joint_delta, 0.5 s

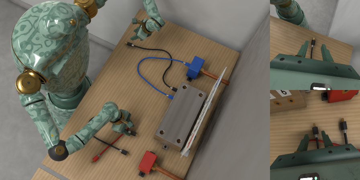R joints 79 38 -89 113 -164 92 47, 522 -134 873, 48 4 -88, 9 -100 1, 44. L joints 105 74 -108 118 -112 124 -172, 297 342 950, -54 -7 -84, -12 99 0, 44. Torso joints 299. Base. Camera 708 -504 2415, -16 35 -92, 88 47 2

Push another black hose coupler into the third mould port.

R497475448430508422551460 L530497469500512490504500 T499 B500500500
